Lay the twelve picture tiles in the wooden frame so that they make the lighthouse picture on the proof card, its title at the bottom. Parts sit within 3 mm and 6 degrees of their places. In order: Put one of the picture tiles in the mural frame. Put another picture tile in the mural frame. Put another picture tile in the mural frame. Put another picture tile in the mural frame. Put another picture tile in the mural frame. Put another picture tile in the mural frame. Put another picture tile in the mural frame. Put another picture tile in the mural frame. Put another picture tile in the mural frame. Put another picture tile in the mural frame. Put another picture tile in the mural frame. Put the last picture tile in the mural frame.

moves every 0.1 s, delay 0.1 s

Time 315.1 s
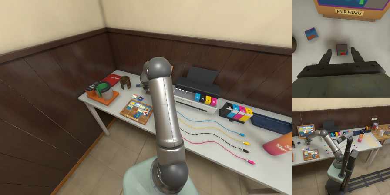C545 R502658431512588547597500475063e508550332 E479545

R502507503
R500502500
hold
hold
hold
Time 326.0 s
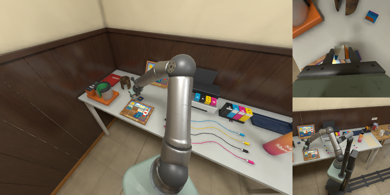C545 R468655406472587541583500556047e529547330 E479545

R505496475500529500500e449479464
R505498475500528500500e455486468
R505501474500529499500e459492472
R505503473500530499500e463496475
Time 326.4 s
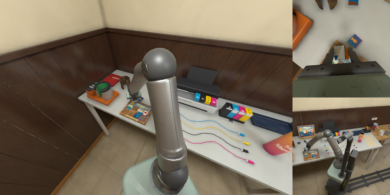C545 R471654395491586550599500517047e506537314 E479545

R505506472500532499500e465500478
R505509472500532500500e470503484
R504513475500526500500e476505492
R504514481500519500500e481506498
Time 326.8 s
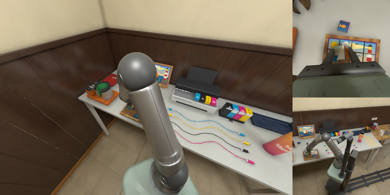C545 R473657383515586548595500470047e491536304 E479545

R502512489499511500500e488506501
R500507496499505500500e494505502
R500503500e498502502
R500501500
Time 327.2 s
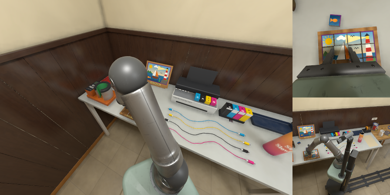C545 R473661379522587545590500457047e485538303 E479545

hold
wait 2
R500502500
R500504500
R500505500
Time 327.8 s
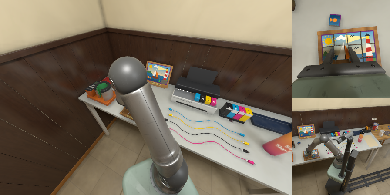C545 R473661379522587545590500456047e485538304 E479545

R499505500
R499505500
R500504500
R500503500
